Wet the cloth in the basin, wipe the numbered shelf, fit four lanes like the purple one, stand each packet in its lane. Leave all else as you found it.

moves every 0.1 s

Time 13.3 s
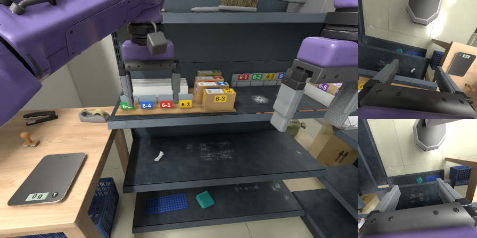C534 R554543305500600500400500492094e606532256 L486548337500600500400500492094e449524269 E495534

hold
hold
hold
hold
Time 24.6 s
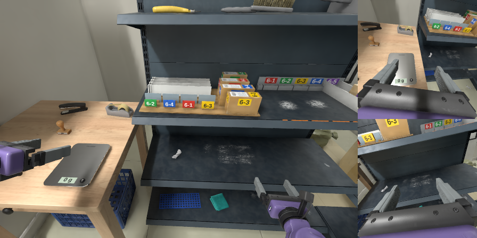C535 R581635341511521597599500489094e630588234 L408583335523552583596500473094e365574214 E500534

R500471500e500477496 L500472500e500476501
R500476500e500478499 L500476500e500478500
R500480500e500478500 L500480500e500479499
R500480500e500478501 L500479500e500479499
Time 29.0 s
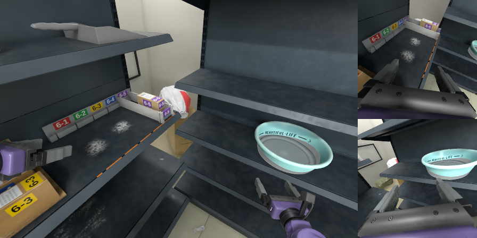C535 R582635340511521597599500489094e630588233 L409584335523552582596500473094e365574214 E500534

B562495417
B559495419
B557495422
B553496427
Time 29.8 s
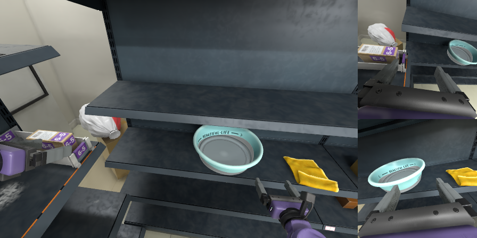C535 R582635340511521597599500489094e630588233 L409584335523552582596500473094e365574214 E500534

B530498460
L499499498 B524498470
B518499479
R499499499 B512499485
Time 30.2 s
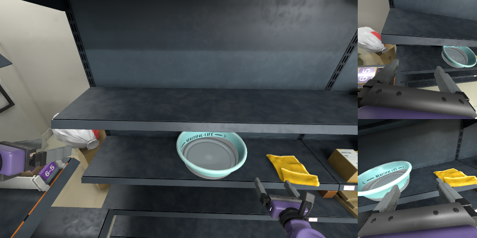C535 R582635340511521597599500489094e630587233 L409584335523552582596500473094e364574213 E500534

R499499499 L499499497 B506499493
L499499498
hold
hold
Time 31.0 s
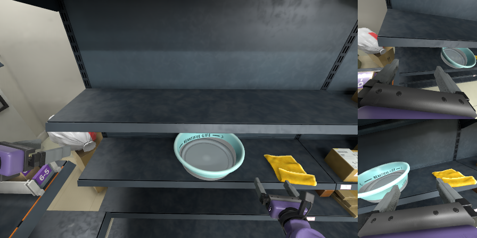C535 R582635340511521597599500489094e630587234 L408584335523552582596500473094e365574213 E500534

hold
hold
R509502505497500500500 B500500500
R519505510493501501500
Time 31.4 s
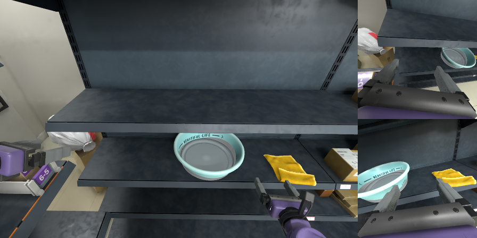C535 R583636341511522597599500489094e630587234 L408584335523552582596500473094e365574214 E500534

R534509518487501501500
R545513523482502502500
R554515528479502503500
R557516530478502503481
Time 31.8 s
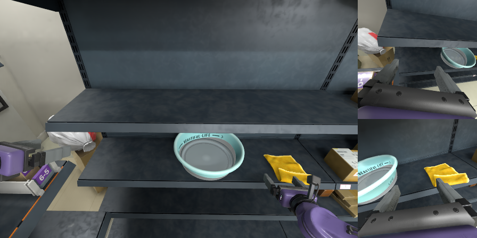C535 R597640348513540591599499487094e630588231 L408584335523552582596500473094e365574214 E500534

R557517532477503504500
R556517534477504504500
R554516537478504504500
R552513539478505504500
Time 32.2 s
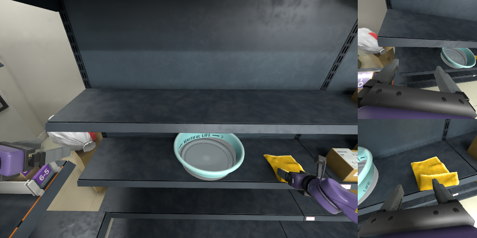C535 R615645359514561578599499483075e630584239 L408584335523552583596500473094e365574214 E500534

R550508539479505504500
R546502538481505504500
R538498532485504504500
R528495525489504503500
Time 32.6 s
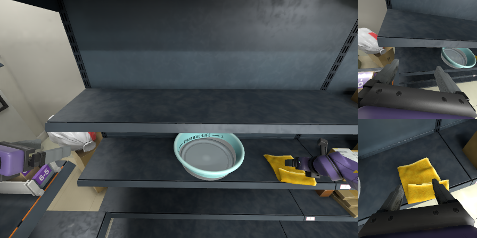C535 R629646371514576564598500479075e626577255 L408584335523552582596500473094e365574213 E500534

R516496515
hold
hold
R501500500499500500500
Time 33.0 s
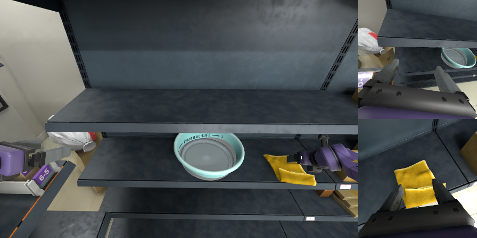C535 R632645373514578560597500477075e624575261 L408584335523552582596500473094e365574214 E500534

hold
hold
hold
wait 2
R500508506498500501500
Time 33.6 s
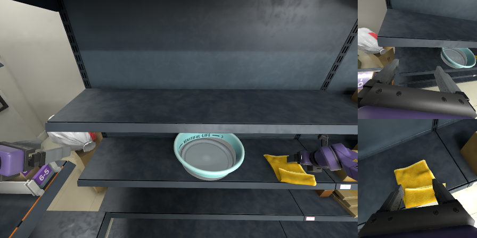C535 R632646373514579560597500477075e624575261 L408584335523552582596500473094e365574214 E500534

R499517513496500501500
R499527521493500502500
R498532525491500502500
R498533526491500502500
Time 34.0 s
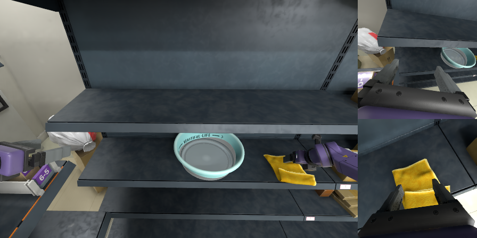C535 R632652379513583555597500477075e619576270 L408584335523552582596500473094e365574214 E500534

R498532523492500502500
R498529515
R499526507
R500522502
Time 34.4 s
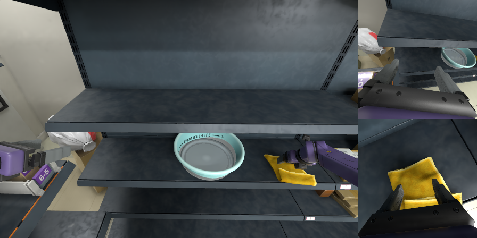C535 R631662384511587549597500477075e612582281 L408584335523552582596500473094e365574213 E500534

R500516500
R500510499
hold
hold
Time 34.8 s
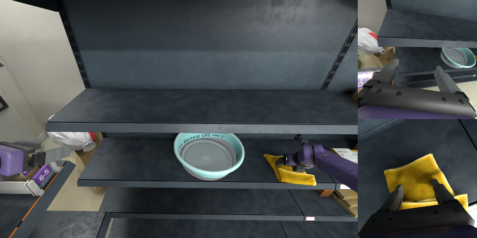C535 R631666384511586549597500477075e611584282 L408584335523552582596500473094e365574214 E500534

hold
R500501500
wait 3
R500501500500500500490
R500501500500500500490
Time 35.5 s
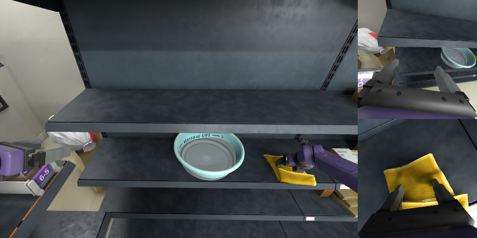C535 R631666384511586549597500477067e611585282 L408584335523552582596500473094e365574214 E500534

R500501500500500500493
hold
hold
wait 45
R500501500499500500490
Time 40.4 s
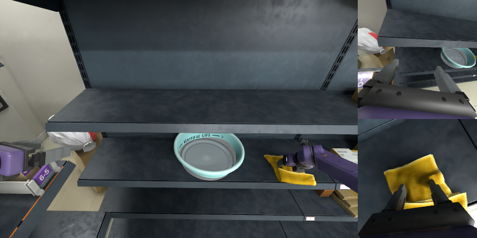C535 R631666384511586549597500477060e611585282 L408584335523552582596500473094e365574214 E500534

R500501500499500500490
R500501500500500500490
R500501500500500500494
hold
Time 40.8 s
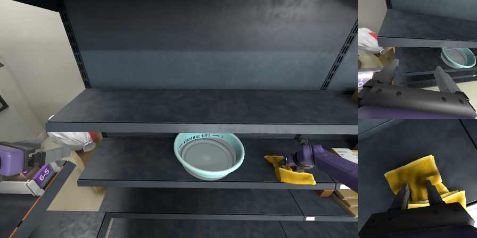C535 R631666384511587549597500477044e611585282 L408584335523552582596500473094e365574214 E500534

hold
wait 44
R501501500500500500490
R501501500500500500490
R501501500500500500492
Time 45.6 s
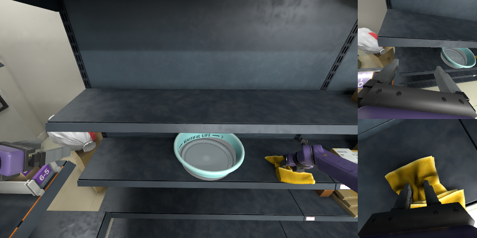C535 R631666384511587549597500477028e611585282 L408584335523552582596500473094e365574214 E500534

hold
hold
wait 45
R500501500500500500490
R500501500500500500490
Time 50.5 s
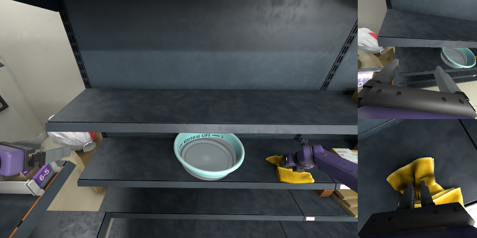C535 R631666384511587549597500477019e611585282 L408584335523552582596500473094e365574214 E500534

R500501500500500500491
R500501501500500500491
R501501501500500500494
R501501501500500500494
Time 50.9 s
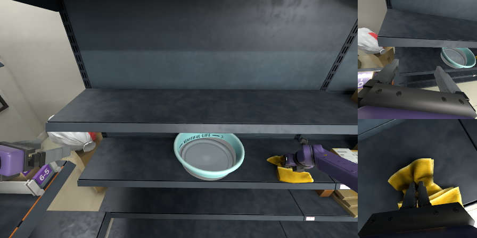C535 R631666384511587549597500477010e611584282 L408584335523552583596500473094e365574214 E500534

R501502500500500500495
R500502500500500500495
R500502500500500500495
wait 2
R501493495
R500484490
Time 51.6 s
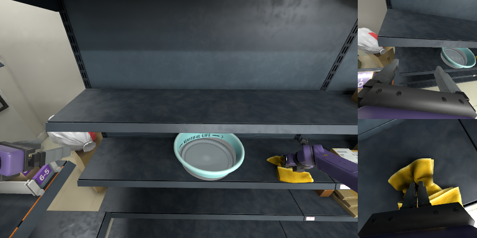C535 R631666384511586549597500478009e611584282 L408584335523552582596500473094e365574214 E500534

R500477484
R498476480
R494484474501500500500
R489494467501499500500
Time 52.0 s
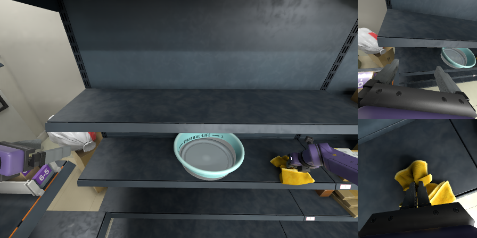C535 R631659378511586549597500478009e617578275 L408584335523552582596500473094e365574214 E500534

R482501455502498500500
R475503445503497500500
R467500438505497501500
R461497437506496501500
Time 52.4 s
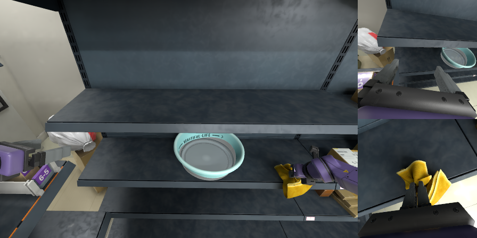C535 R624659363511585552598500480009e625577258 L408584335523552582596500473094e365574213 E500534

R456492441508496500500
R453486447509496499500
R450477458511496499500
R450469469512497498500
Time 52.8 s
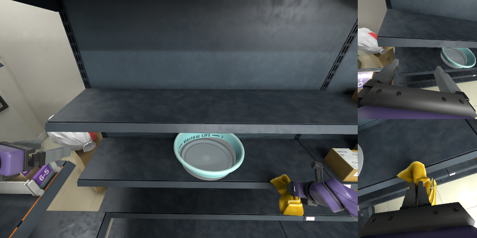C535 R610656345509580560599501484009e630585237 L408584335523552582596500473094e365574214 E500534

R449459482513497498500
R449452493514497497500
R450446504514497498500
R451443512515497498500
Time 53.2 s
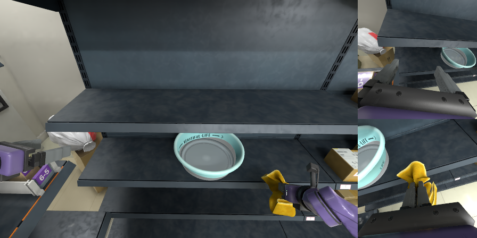C535 R594642341509570571599501487009e630589230 L408584335523552582596500473094e365574214 E500534

R452442519515497498500
R452443523515497497500
R451445526515497497500
R449447529516497498500e490463552
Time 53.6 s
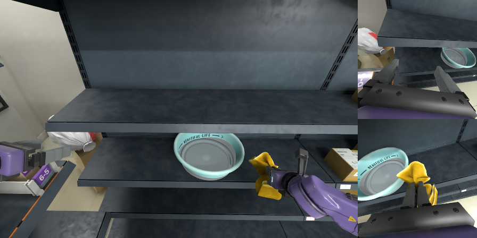C535 R579624348509557581599500489009e630582241 L408584335523552582596500473094e365574214 E500534

R445452530516497498500e485462556
R442457531517497499500
R438465531517496499500
R435473531518496499500
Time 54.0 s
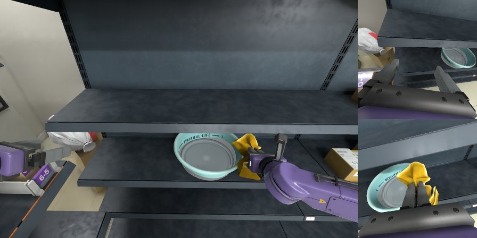C535 R562610358508542590600500492009e624570259 L408584335523552582596500473094e365574214 E500534

R432484530518496499500
R433492529518496499500
R441498526515496500500
R452501521512496500500
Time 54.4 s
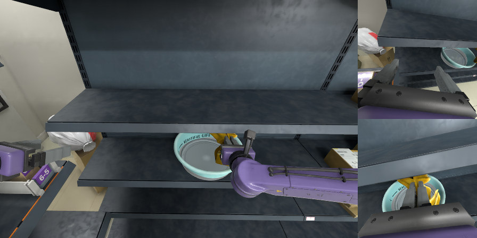C535 R542606368505524597600499495009e610563279 L408584335523552582596500473094e365574213 E500534

R469508512
R482517503502498500500
R492529494497499500500
R497540489492499500500
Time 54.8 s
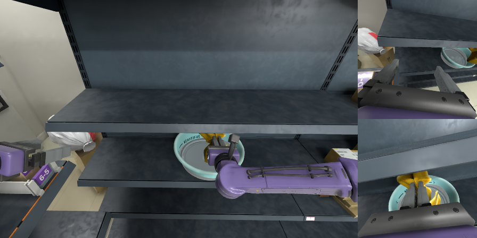C535 R533610370503519598600500497009e603565287 L408584335523552582596500473094e365574214 E500534

R499550487489499500500
R500555490486499500500
R500556497484500500500
R500553507483500500500
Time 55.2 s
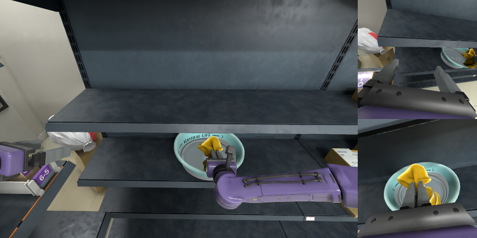C535 R533626367502532595600500498009e601569289 L408584335523552582596500473094e365574214 E500534

R500543520483500500500
R500534532483500501500
R501525541483500501500
R500521547484500501500
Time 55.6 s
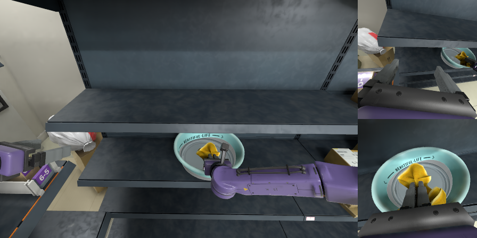C535 R533639375503549587600500497009e597573293 L408584335523552582596500473094e365574214 E500534

R501519549485500501500
R501519550486499500500
R501521549487499500500
R501526546488499500500
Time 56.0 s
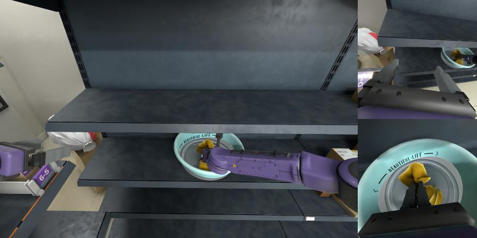C535 R533645391503562578600499497009e589576297 L408584335523552582596500473094e365574214 E500534

R501533539490499501500
R502539532493499501500
R502537524495499501500
R502530520497499500500
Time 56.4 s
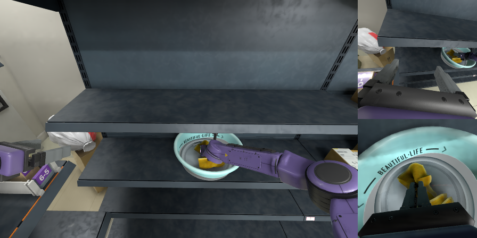C535 R534657402502570572600500497009e580584302 L408584335523552582596500473094e365574213 E500534

R501519519
R500511520
R500506520
R501505519
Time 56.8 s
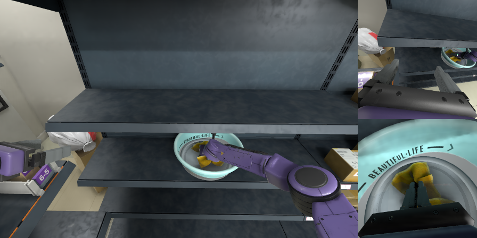C535 R534662408502571571600500497009e573589303 L408584335523552582596500473094e365574214 E500534

R501503513
hold
hold
hold
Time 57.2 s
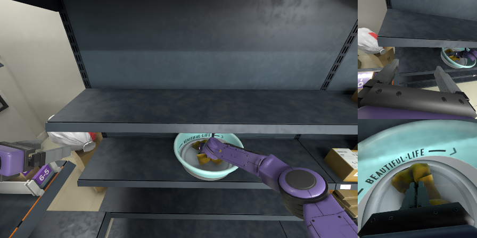C535 R534662411502571571600500497009e569591303 L408584335523552582596500473094e365574214 E500534

hold
hold
hold
hold
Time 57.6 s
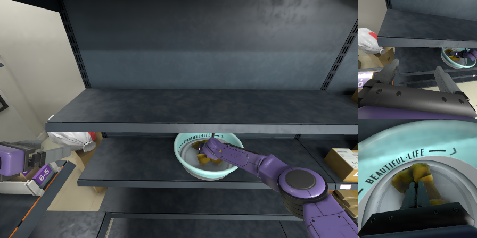C535 R534662411502571571600500497009e569591303 L408584335523552582596500473094e365574214 E500534

hold
R500496491
R499491481
R499484473501500500500
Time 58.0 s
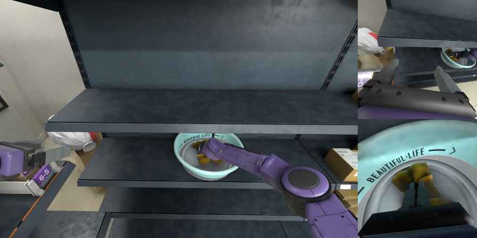C535 R534662409502571571600500497009e572590303 L408584335523552582596500473094e365574213 E500534

R499478470502500500500
R500472471503500500500
R499467474504500500500
R499466473505500500500
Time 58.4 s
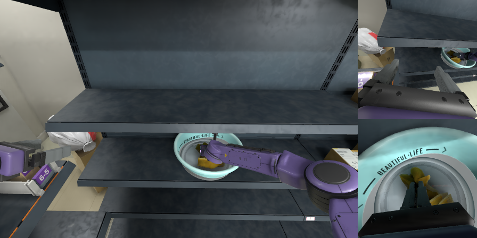C535 R534654401502568573600500497009e581581301 L408584335523552582596500473094e365574214 E500534

R499468470507500500500
R499473465508500500500
R499478462509499500500
R499481460510499499500
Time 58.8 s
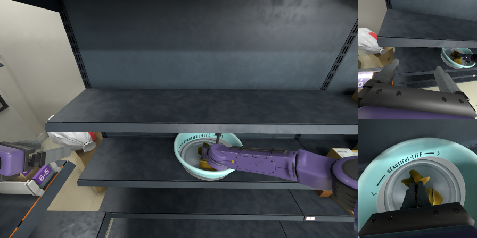C535 R533645390502562578600500497009e590575297 L408584335523552582596500473094e365574214 E500534

R499483459511499499500
R498483459512500500500
R499483459513500500500
R499480460514500500500
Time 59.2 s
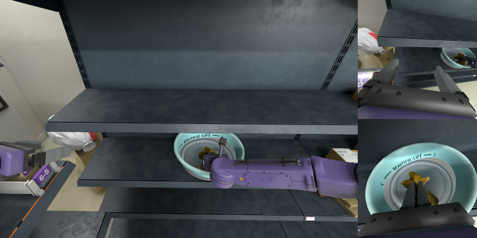C535 R533640378503552585600500497009e596572293 L408584335523552582596500473094e365574214 E500534

R499475463515499500500
R500467471516499500500
R500460481516499500500
R500455492516500499500
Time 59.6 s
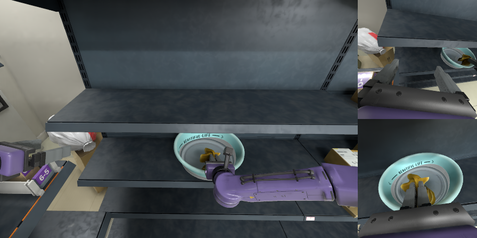C535 R533631367502538593600500498009e600569290 L408584335523552582596500473094e365574214 E500534

R500453501514500500500
R501453507512500500500
R501454510511500500500
R501459510509500500500
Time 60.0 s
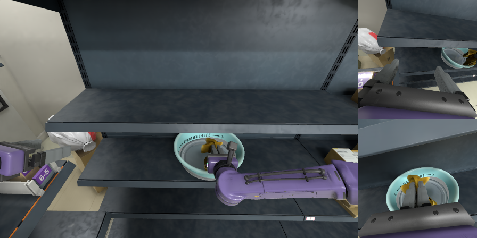C535 R533616368502524597600500498009e602565287 L408584335523552582596500473094e365574214 E500534

R501465509508500500500
R501477507
hold
hold
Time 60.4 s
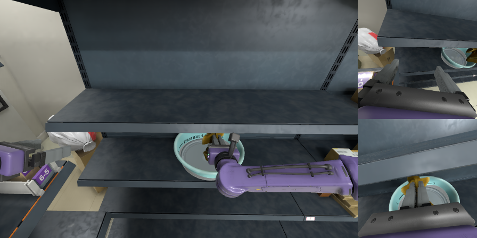C535 R533607371503518598600500497009e602562286 L408584335523552582596500473094e365574214 E500534

R500499500
hold
R499499498
R497495490500500499500
